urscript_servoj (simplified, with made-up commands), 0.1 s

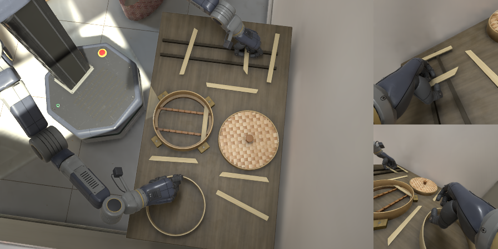R joints 20 63 -22 34 80 -75 -53, 685 -151 138, 0 51 -86, 68 63 37, 11, tips 17 28 107, 17 66 107, 6 43 74, -10 40 66, -22 39 60. L joints 56 52 -66 65 35 -54 39, 627 395 8, 12 -21 -97, -86 -50 0, 11, tips 18 -28 106, 17 -65 108, 6 -43 74, -10 -40 66, -22 -39 59. Torso joints 558. Base. Camera 810 -209 1463, -14 17 -98, 80 60 -1
right: servoj([0.3475, 1.1003, -0.3905, 0.5960, 1.3903, -1.3080, -0.9265])
right: rq_move(225)
right: set_thumb([0.017, 0.028, 0.107])
right: set_index([0.017, 0.066, 0.107])
right: set_middle([0.006, 0.043, 0.074])
right: set_ring([-0.010, 0.040, 0.066])
right: set_little([-0.022, 0.039, 0.060])
left: servoj([0.9712, 0.8990, -1.1520, 1.1412, 0.6189, -0.9383, 0.6752])
left: rq_move(226)
left: set_thumb([0.018, -0.028, 0.106])
left: set_index([0.017, -0.065, 0.108])
left: set_middle([0.006, -0.043, 0.074])
left: set_ring([-0.010, -0.040, 0.066])
left: set_little([-0.022, -0.039, 0.059])
set_torso([0.558])
set_base([0.000, 0.000, 0.0000])

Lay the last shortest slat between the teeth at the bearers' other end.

right: rq_move(226)
right: set_thumb([0.017, 0.029, 0.107])
right: set_little([-0.021, 0.039, 0.060])
left: servoj([0.9715, 0.8993, -1.1520, 1.1422, 0.6177, -0.9385, 0.6759])
left: rq_move(234)
left: set_thumb([0.018, -0.032, 0.106])
left: set_index([0.018, -0.061, 0.108])
left: set_middle([0.006, -0.043, 0.073])
set_base([0.000, 0.000, 0.0001])
